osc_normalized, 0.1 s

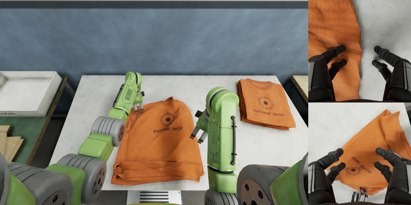R 348 -216 186, -1 0 -100, -82 57 0, 69, tips 19 -43 147, 18 43 146, -18 43 146, -18 -43 146. L 583 105 20, 0 0 -100, 96 27 0, 61, tips 19 39 146, 18 -39 146, -18 -38 146, -18 39 147. Base. Head 0 57. Camera 103 0 816, 54 0 -84, 0 -100 0

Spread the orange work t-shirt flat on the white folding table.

[0.000, 0.000, 0.000, 0.000, 0.000, 0.000, -0.11, 0.000, 0.000, 0.000, 0.000, 0.000, 0.000, 0.000, 0.000, 0.000, 0.000, 0.000, 0.000, -0.003, 0.001, -0.017, 0.000, 0.000, 0.000, 0.02, 0.000, 0.000, 0.000, 0.000, 0.000, 0.000, 0.000, 0.000, 0.000, 0.000, 0.000, 0.000, 0.000, 0.000, 0.000, 0.000, 0.000]
